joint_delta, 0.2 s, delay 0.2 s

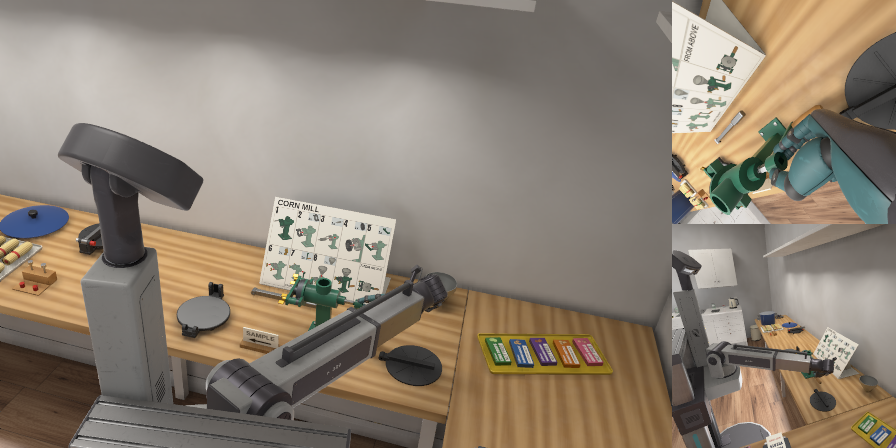R joints 35 84 177 46 -101 56, 638 -193 148, 9 99 -9, 20 -11 -97, 17, tips 15 28 122, 24 60 122, 7 61 122, -8 29 64, -17 31 57. Torso joints 697. Base. Camera -830 -231 1285, 86 8 -51, 12 -99 5

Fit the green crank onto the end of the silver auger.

R494500496498507501485t505525490i497486496m499487495r500500499l501500501 B500500500
